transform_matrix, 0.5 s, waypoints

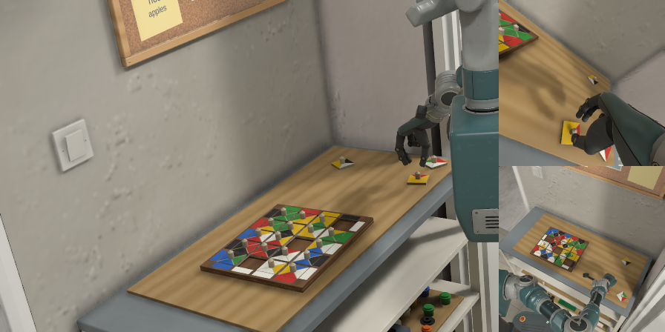R 233 -541 901, 1 1 -100, 88 -48 0, 29, tips 15 25 125, 24 68 125, 7 69 125, -10 40 66, -22 39 60. Base. Camera 43 1323 1691, 30 -88 -37, -95 -26 -16
matrix: 0.476 0.879 0.011 0.233 0.879 -0.476 0.009 -0.541 0.013 0.005 -1.000 0.901; gripper: 0.029; thumb: 0.015 0.025 0.125; index: 0.024 0.068 0.125; middle: 0.007 0.069 0.125; ring: -0.010 0.040 0.066; little: -0.022 0.039 0.060
base: 0.000 0.000 0.000

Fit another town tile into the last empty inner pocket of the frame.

matrix: 0.506 0.862 0.008 0.229 0.862 -0.506 0.002 -0.550 0.006 0.006 -1.000 0.892; ring: -0.010 0.040 0.065; little: -0.021 0.039 0.060
